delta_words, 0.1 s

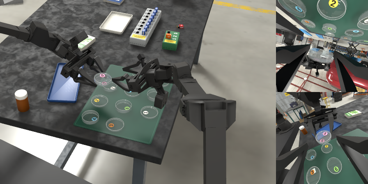R -18 730 964, -82 40 42, 47 4 88, 66. L -89 778 1002, 79 37 -48, 51 2 86, 54. Camera 873, 3 64 77, 100 -5 0

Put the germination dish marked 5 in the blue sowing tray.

R right 0 tipaway 0 close 1 L left 29 down 11 away 22 tipaway 2 cw 2 tipleft 3 close 1
